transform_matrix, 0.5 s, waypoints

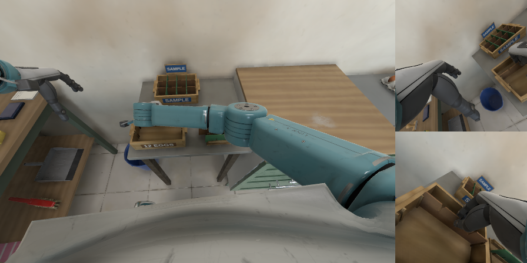R 508 123 0, 7 0 -100, 99 -9 7, 0, tips 15 39 124, 20 52 125, 4 54 125. L 451 334 203, 0 0 -100, -100 0 0, 96, tips 15 12 123, 21 -106 124, 4 -106 125. Camera 117 -8 517, 51 -6 -86, -12 -99 0
right matrix: 0.085 0.994 0.068 0.508 0.996 -0.085 0.004 0.123 0.009 0.068 -0.998 0.000; gripper: 0.000; thumb: 0.015 0.039 0.124; index: 0.020 0.052 0.125; middle: 0.004 0.054 0.125
left matrix: 0.001 -1.000 -0.001 0.451 -1.000 -0.001 0.001 0.334 -0.001 0.001 -1.000 0.203; gripper: 0.096; thumb: 0.015 0.012 0.123; index: 0.021 -0.106 0.124; middle: 0.004 -0.106 0.125

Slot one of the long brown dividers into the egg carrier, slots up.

right matrix: 0.084 0.994 0.069 0.508 0.996 -0.084 0.004 0.123 0.010 0.069 -0.998 -0.008; thumb: 0.015 0.042 0.123; index: 0.020 0.050 0.124; middle: 0.004 0.052 0.123
